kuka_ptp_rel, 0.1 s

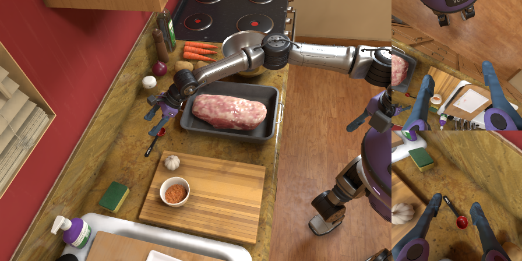R joints 91 54 -94 46 -93 42 8, 724 -610 127, 71 -16 -68, -22 -98 0, 61. L joints 137 -1 -95 73 -43 99 -105, 371 -63 369, 0 0 -100, 0 100 0, 100. Torso joints 253. Camera 843 87 946, -23 -56 -79, -86 51 -11

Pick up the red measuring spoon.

R: PTP_REL {A1 -2.44, A2 -1.77, A3 0.77, A4 -3.21, A5 1.47, A6 -2.01, A7 -2.41}
R: GRIP(54.2)
